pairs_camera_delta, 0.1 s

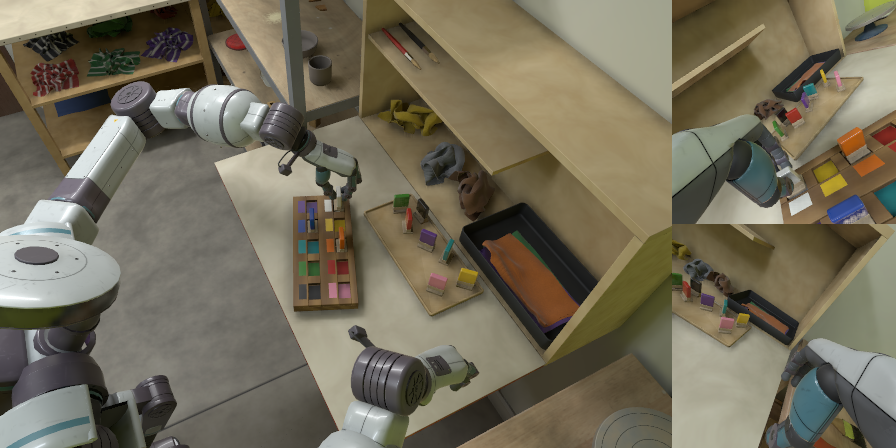R 171 299 952, 0 60 80, 90 -34 25, 74, tips 21 10 153, 30 105 154, 5 106 155. L 7 -78 1326, 5 60 80, -100 9 0, 8, tips 21 -44 153, 30 -71 154, 6 -72 154. Base. Camera 1088, 0 -61 -80

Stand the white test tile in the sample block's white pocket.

R: position x=+0 y=+0 z=+0 thumb thumb_x=+0 thumb_y=+0 thumb_z=+0 index index_x=+0 index_y=+0 index_z=+0 middle middle_x=+0 middle_y=+0 middle_z=+0 | L: position x=+0 y=+3 z=+3 grip=-8 thumb thumb_x=+1 thumb_y=-12 thumb_z=-3 index index_x=+0 index_y=+7 index_z=-2 middle middle_x=+0 middle_y=+3 middle_z=-1 | base forward=+0 left=+0 turn_left=+0.0
